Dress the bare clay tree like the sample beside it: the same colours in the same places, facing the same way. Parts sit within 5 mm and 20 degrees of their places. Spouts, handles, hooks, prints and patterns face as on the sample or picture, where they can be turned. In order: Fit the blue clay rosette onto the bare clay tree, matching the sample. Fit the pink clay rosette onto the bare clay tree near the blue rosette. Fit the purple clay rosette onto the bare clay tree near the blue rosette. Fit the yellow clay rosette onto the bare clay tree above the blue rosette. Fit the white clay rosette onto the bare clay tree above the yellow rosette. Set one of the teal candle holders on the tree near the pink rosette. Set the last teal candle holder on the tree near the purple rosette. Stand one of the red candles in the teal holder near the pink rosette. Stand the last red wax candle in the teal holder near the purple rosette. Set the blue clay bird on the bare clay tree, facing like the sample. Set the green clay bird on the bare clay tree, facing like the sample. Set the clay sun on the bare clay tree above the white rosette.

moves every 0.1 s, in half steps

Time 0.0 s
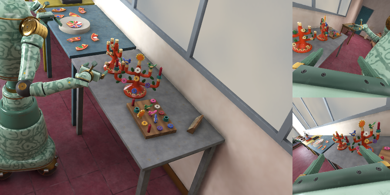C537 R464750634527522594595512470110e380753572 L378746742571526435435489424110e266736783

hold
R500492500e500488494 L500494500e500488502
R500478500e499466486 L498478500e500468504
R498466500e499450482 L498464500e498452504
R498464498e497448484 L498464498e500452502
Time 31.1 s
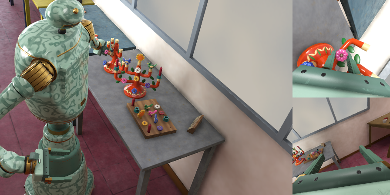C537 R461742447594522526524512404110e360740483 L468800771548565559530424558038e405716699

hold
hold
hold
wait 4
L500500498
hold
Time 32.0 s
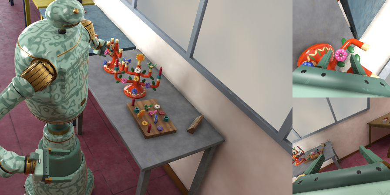C537 R461742447594522526524512404110e360740483 L468800771548565559530424558058e405716699

hold
L498500500
hold
L496498498
L481486483498502502500
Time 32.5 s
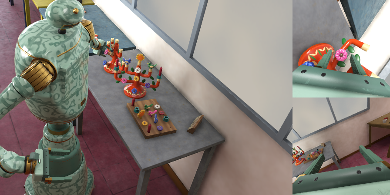C537 R461742447594522526524512404110e360740483 L467799770548565559530425558058e404716699

L462476464494504506500
L461482432489504513500
L467492406485506517500
L479502395483506519500e502426510
L489510390483506519500e515436513
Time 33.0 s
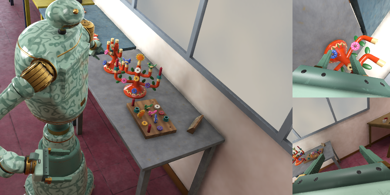C537 R461742447594522526524512404110e360740483 L459797748541577549542437565058e399697699

L498512388485506517500e525450517
L504512388485506517500e531464518
L511514389485506517500
L517514389485506517500
L521512393487506517500
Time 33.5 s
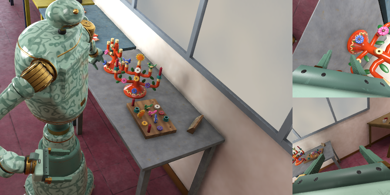C537 R461742447594522526524512404110e360740483 L462800718530588535554453570058e407689704

L525510395489506515500
L531508396489506513500e580510530
L535506396489506513500e610508535
L537506400489506513500e621516526
L541506404491506512500e635520517
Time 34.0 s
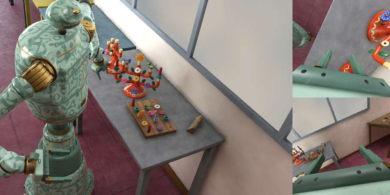C537 R461742447594522526524512404110e360740483 L471802690521595525563467571058e431692712

L547504404491506512500e642526503
L549502405493506510500e638528493
L551500407492506508500e621534480
L556498409492506508500
L560498411494506508500e591536467
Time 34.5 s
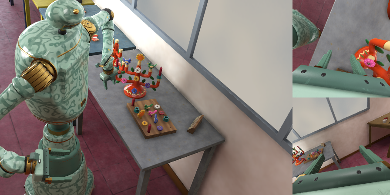C537 R461742447594522526524512404110e360740483 L486802664514598517569478569058e466700710

L564498413494506506500
L564498415494506506500
L570494418494506506500
L572492422494506504500
L574492424496506504500
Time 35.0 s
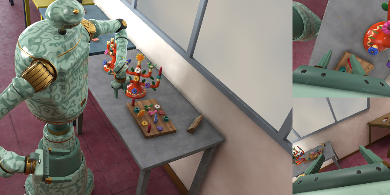C537 R461742447594522526524512404110e360740483 L505801642509599512574486566058e488709698

L576494426496506504500
L578494426496506502500
L579492430496506502500e559500435
L579492432496506502500
L583492434496504502500
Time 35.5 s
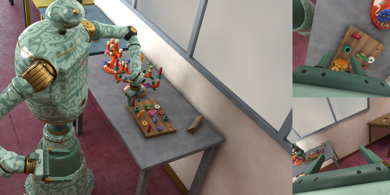C537 R461742447594522526524512404110e360740483 L527799622506600508578491562058e505710681

L585494434496504502500
L587496436498506500500
L585500438498506500500
L585504440496506500500
L587508442496506500500
